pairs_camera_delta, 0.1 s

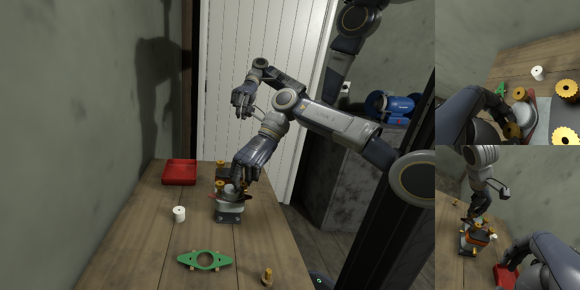R 97 -111 802, -21 97 12, -43 2 -90, 29, tips 15 25 124, 24 69 125, 6 68 125, -10 41 66, -21 39 60. L 70 104 572, -7 92 39, 77 -20 61, 17, tips 15 -31 124, 24 -63 125, 6 -63 125, -10 -43 56, -22 -42 51. Base. Camera 430, 6 -92 -39

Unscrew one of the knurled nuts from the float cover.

R: position x=+0 y=+0 z=+0 grip=+1 thumb thumb_x=+0 thumb_y=+0 thumb_z=+0 index index_x=+0 index_y=+0 index_z=+0 middle middle_x=+0 middle_y=+0 middle_z=+0 ring ring_x=+0 ring_y=-1 ring_z=+0 little little_x=+0 little_y=+0 little_z=+0 | L: position x=-1 y=+0 z=+0 rotation rx=+1.6 ry=-23.8 rz=-10.3 grip=-15 thumb thumb_x=+1 thumb_y=-15 thumb_z=-5 index index_x=-1 index_y=+7 index_z=-2 middle middle_x=+0 middle_y=+8 middle_z=-3 ring ring_x=+0 ring_y=+0 ring_z=+0 little little_x=+1 little_y=+1 little_z=+0 | base forward=+0 left=+0 turn_left=+0.0
